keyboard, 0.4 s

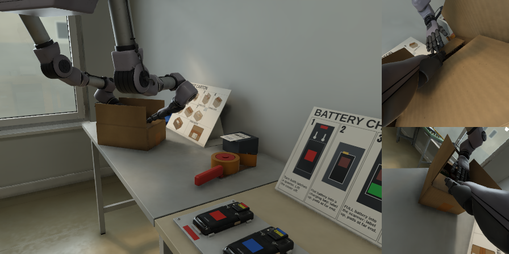R -120 344 1196, -7 100 6, -79 -9 61, 27, tips 56 104 74, 30 142 99, 5 150 106, -20 145 98, -44 122 85. L -312 371 1330, 25 96 -10, -90 27 33, 30, tips 55 -104 74, 30 -144 97, 5 -153 103, -20 -143 100, -44 -122 85. Base. Camera 434, 0 26 96, 100 -1 0

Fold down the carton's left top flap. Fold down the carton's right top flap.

R> a6 r73 s13 i5 e2 j6 z2 index 0 0 -1 middle 0 6 -6 L> d3 f11 l1 x1 thumb -2 -1 -1 middle 0 -1 -1
